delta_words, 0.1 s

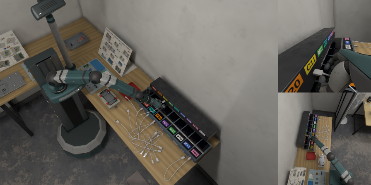R 147 1586 994, 57 69 46, 61 3 -79, 11, tips 17 29 107, 18 66 107, 6 44 72. Base. Camera 1703, -2 82 57, 100 3 0

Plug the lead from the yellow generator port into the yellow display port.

R up 1 away 1 tipaway 0 open 3t500498499i500502500m500500502
